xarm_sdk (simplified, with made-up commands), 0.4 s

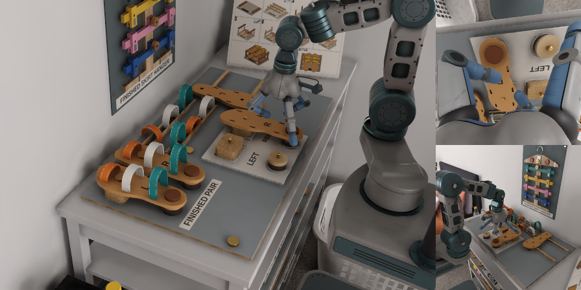R 411 -80 96, 1 1 -100, 73 69 1, 38, tips 0 -28 128, 124 0 138, 0 28 127, -124 0 138. Base. Camera 36 1078 876, 34 -73 -59, -88 -47 6
arm.set_servo_cartesian([410.7, -79.8, 96.1, 179.4, 0.0, 133.4])
arm.set_gripper_position(199)
arm.move_thumb(0.0, -28.5, 127.7)
arm.move_index(123.8, 0.0, 138.3)
arm.move_middle(0.0, 28.0, 127.2)
arm.move_ring(-123.9, 0.0, 138.3)
base.move(0.0, 0.0, 0.0)

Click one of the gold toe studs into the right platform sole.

arm.set_servo_cartesian([494.4, -11.7, 93.2, 178.2, 0.1, 144.7])
arm.set_gripper_position(191)
arm.move_thumb(0.0, -28.1, 127.3)
arm.move_index(123.8, 0.0, 138.5)
arm.move_ring(-123.9, 0.0, 138.4)
